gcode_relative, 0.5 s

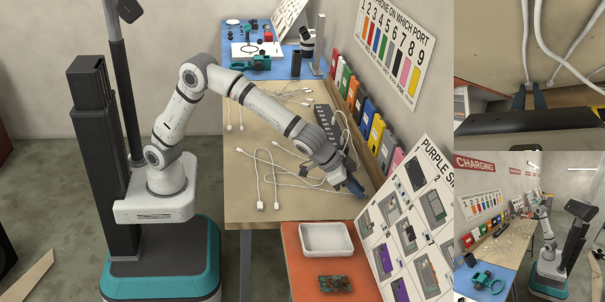R 665 -344 16, 68 -17 -71, 23 97 -1, 15. Base. Camera 280 -1175 772, 1 81 -59, 100 -2 -1

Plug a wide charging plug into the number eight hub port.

G91 G1 X0.3 Y0.1 Z15.4 A0.0 B0.0 C0.0 S0.0
